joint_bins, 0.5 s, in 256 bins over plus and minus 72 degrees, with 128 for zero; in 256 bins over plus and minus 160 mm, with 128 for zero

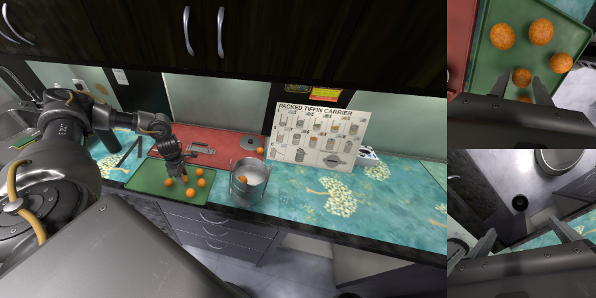R joints -5 132 -6 119 -58 31 128, 355 -523 327, 0 0 -100, 0 100 0, 110. L joints 88 70 -117 112 -58 -8 -112, 398 445 36, 5 -11 -99, -87 -49 1, 48. Torso joints 799. Base. Head 33 44. Camera 119 44 658, 61 39 -69, 54 -84 0

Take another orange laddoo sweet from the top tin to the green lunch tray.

128 128 128 128 128 128 128 255 129 116 127 127 114 124 142 111 128 128 128 128 128 128
